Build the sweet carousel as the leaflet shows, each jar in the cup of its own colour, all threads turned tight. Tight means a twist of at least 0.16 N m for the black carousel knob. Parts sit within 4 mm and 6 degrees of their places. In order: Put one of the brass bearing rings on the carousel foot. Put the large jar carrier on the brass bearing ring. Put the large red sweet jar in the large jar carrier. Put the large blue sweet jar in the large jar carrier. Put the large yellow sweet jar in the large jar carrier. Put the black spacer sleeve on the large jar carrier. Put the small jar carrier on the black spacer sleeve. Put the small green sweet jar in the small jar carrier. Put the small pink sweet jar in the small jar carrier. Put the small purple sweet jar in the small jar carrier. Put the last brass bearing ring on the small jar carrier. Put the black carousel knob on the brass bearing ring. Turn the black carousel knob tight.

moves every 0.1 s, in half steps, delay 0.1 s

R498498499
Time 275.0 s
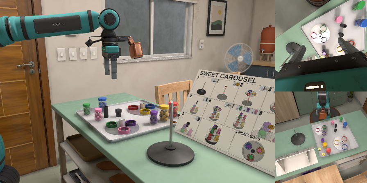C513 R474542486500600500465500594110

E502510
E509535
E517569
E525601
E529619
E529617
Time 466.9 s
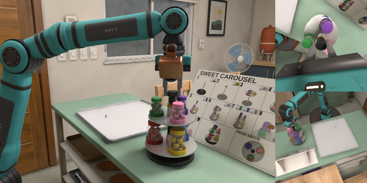C513 R532548428500600500594500467032

R497494502501654502500
R496494501500652500500
R496494502500618500500
R496494500500574500500
R496494501
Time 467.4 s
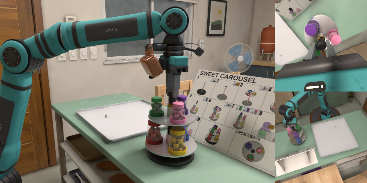C513 R532548428500600500523500403032

hold
hold
hold
R496494502500498500511
hold
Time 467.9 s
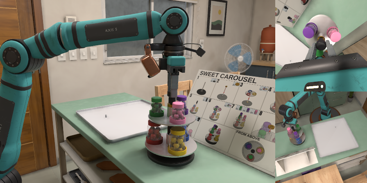C513 R532548428500600500509500400032

R498496502500496500500
R498500502500462500500
R498498502500418500500
R498498502500378500500
R498496501500356500500
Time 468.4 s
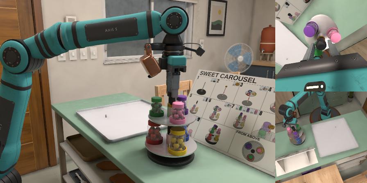C513 R532548428500600500524500403043

R497498501500350500500
R497498501500346500500
R497496500500346500500
R496496500500346500500
R496496501500346500500
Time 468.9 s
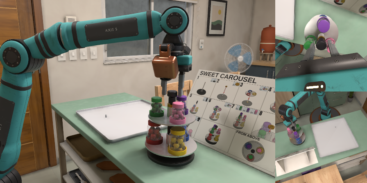C513 R532548428500600500594500466043

R496498503500346500500
R498498502500346498500
R498498501501346498500
R497496501501346498500
R497496500500346500500
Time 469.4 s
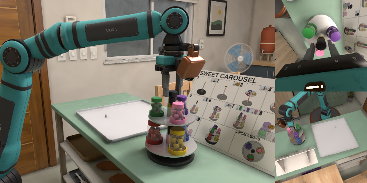C513 R532548428500600500578500563043

R498496501500346500500
R498498501500346500500
R496496501500346500500
R496496500500346498500
R496496501500346498500
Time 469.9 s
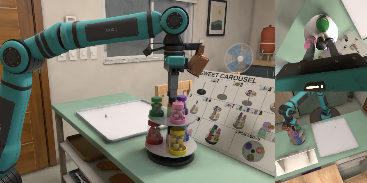C513 R532548428500600500487500599043

R497498501500346500500
R497498501500346500500
R499498501501346501500
R498496501501346502500
R496496502500346500500
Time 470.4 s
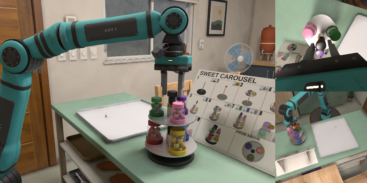C513 R532548428500600500408500540043

R496496501500346500500
R496496502500346500500
R498496502500346500500
R499498502500348500500
R497498500500382500500
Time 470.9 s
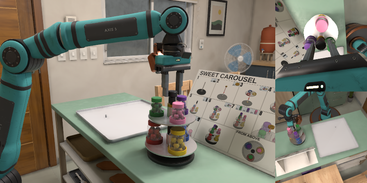C513 R532548428500600500419500442043

R496498501500428500500
hold
R496496502500490500460
R498496501500498500460
R498496501500500500467
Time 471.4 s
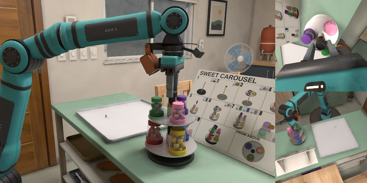C513 R532548428500600501458501409033

hold
R498496501500504500500
R498496501500538500500
R498496501500582500500
R498496501500622500500
R498496501500644500500
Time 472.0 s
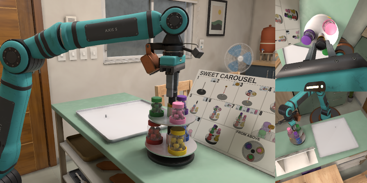C513 R532548428500600501452500413032

R497496500500652500500
R497496500500654500500
R496496500500654500500
R496496499500656500500
R496496500500656500500
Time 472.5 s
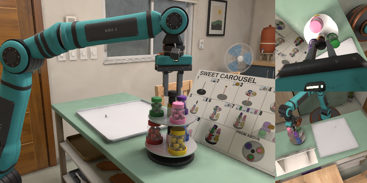C513 R532548428500600501400500497032

R496496499498656502500
R496496500498656501500
R496496501498656501500
R494496500500656500500
R494496501500656500500
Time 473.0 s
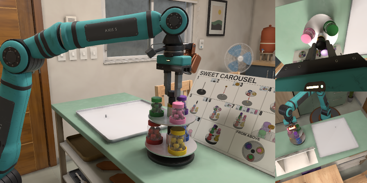C513 R532548428501600500446500584032

R496496500500654500500
R494496501500654500500
R494496500500654500500
R494496501500656500500
R494496501500656500500
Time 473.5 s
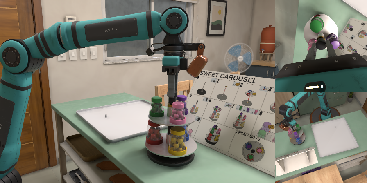C513 R532548428501600500544500590032

R494496502501656502500
R496496502502656501500
R495494502500656500500
R495494503500656500500
R496494504500654500500
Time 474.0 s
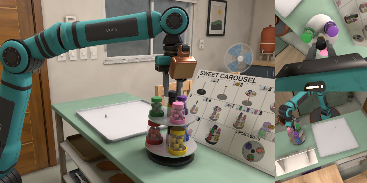C513 R532548427500600500600500508032

R496494502500654500500
R497494503500654500500
R497494502500654500500
R497494503500652500500
R496494502500618500500
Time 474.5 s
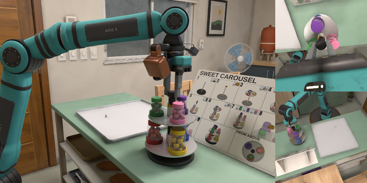C513 R532548428500600500558500419032

R497494501500572500500
R498494501
R498494502500510500500
hold
hold
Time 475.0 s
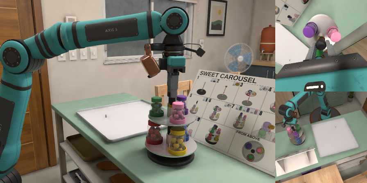C513 R532548428499600500511500401032

R498494502500500500511
hold
hold
hold
R498498500500498500500
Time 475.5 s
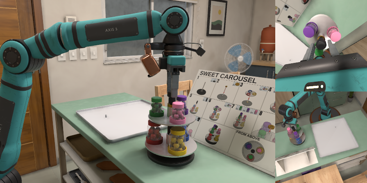C513 R532548428499600500510500401043

R498498502500464500500
R498498502500418498500
R496498501500378498500
R496496501500356498500
R496496500500350500500
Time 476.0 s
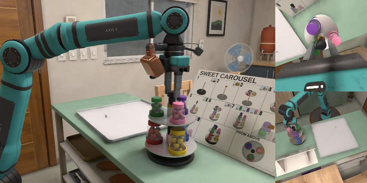C513 R532548428500600500549500413043

R497496500500346500500
R499498501500346500500
R498498501499346498500
R496498501499346498500
R496496501500346498500
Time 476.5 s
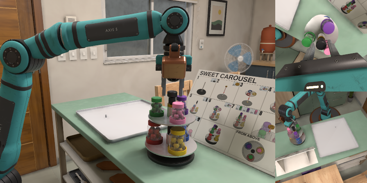C513 R532548428500600500600500496043

R496496502500346500500
R498496501500346500500
R497498501500346500500
R499498502501346498500
R497496503502346499500
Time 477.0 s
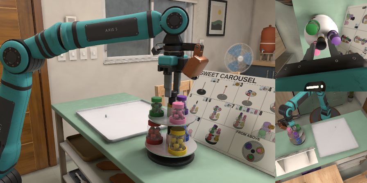C513 R532548428500600500555500584043

R496496502500346500500
R496496501499346498500
R498496500500346498500
R498498502500346500500
R497498501500346500500
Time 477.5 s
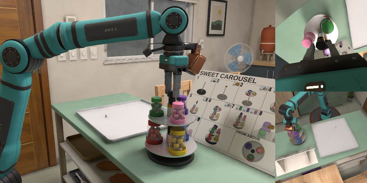C513 R532548428500600500457500590043

R497498501500346500500
R497496500500346500500
R497496500500346500500
R498496501500346500500
R498498502500346500500
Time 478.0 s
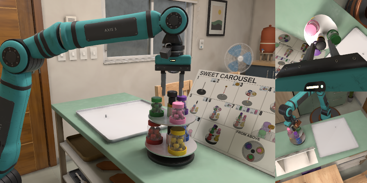C513 R532548428500600500402500520043

R496496502500346500500
R496496501500346500500
R497496501499348502500
R497498500499382502500
R499498501499428501500
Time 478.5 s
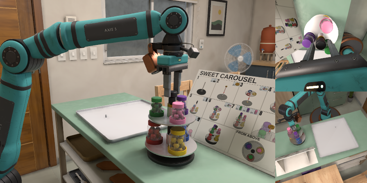C513 R532548428500600500440500420043

R497498502500468500500
R496496502500490500460
R496496502500498500460
R496496502500500500462
hold
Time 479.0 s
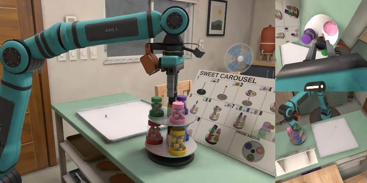C513 R532548428500600500459500409032

R496496502500504500500
R496496502500536500500
R496496502500582500500
R496496502500620500500
R498496501500642500500
R497496500500650500500
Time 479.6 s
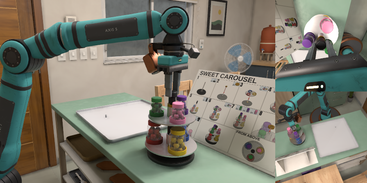C513 R532548428500600500426500433032

R497496500500652500500
R497496501500654500500
R496496501500654500500
R496496500500654500500
R496496501500654500500
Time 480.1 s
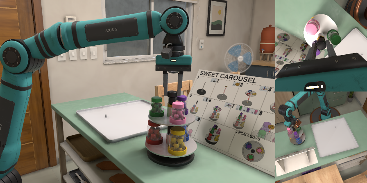C513 R532548428500600501404500527032

R496496500500652500500
R496496501498652501500
R496496501499652501500
R494496501499654502500
R496496500500654500500
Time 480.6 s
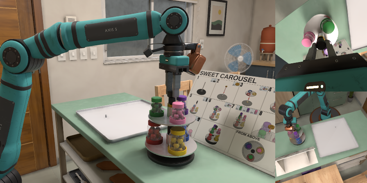C513 R532548428500600500472500596032

R496496501500654500500
R496496500500654500500
R496496501500654500500
R496496502500654500500
R496496501500652500500
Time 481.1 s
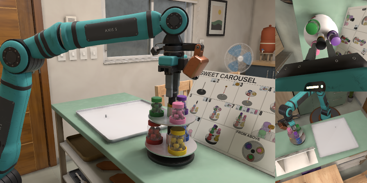C513 R532548428500600500568500573032

R496496502500652500500
R495496502500652500500
R495496503500632500500
R496496502500608500500
R496496502500584500500
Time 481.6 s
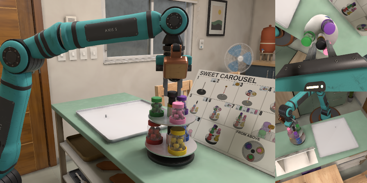C513 R532548428500600500599500485032

R496496501500570500500
R496494501500552500500
hold
hold
hold
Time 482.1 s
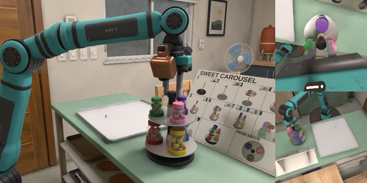C513 R532548428500600500586500449032

hold
hold
hold
R497494502500502500524
hold
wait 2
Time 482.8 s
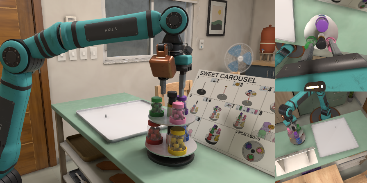C513 R531547428500600500585500448056

hold
hold
R497484502
R497466502500498500500
R492440503500490500500
R488418503500478500500
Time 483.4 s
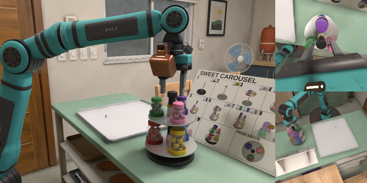C513 R532546428500600500585500448056

R477412505500466500500
R467414507500456500500
R457424508500450500500
R452432510500448500500
R448442510500450500500
